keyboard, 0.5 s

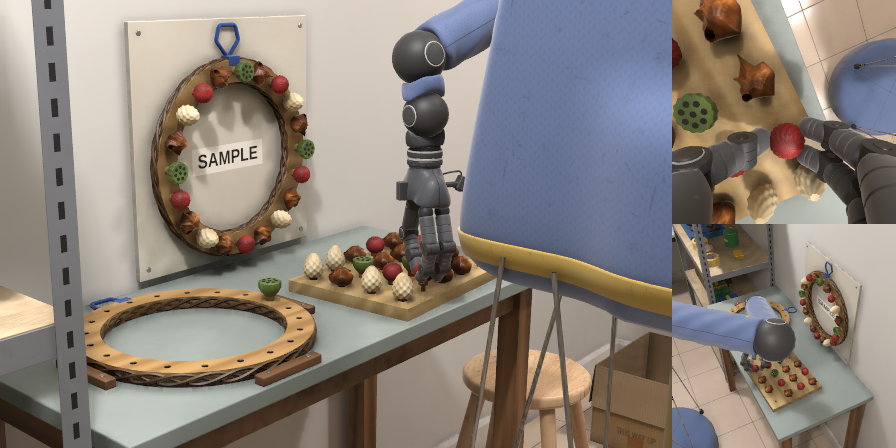R 153 481 1591, 1 100 -2, 37 -3 -93, 25, tips 0 -24 176, 15 24 178, -15 23 178. Base. Camera 546, 0 25 97, 100 0 0

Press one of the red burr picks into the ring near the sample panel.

> a11 r44 s2 x15 thumb 0 2 -1 index 0 -1 0 middle 0 -2 -1
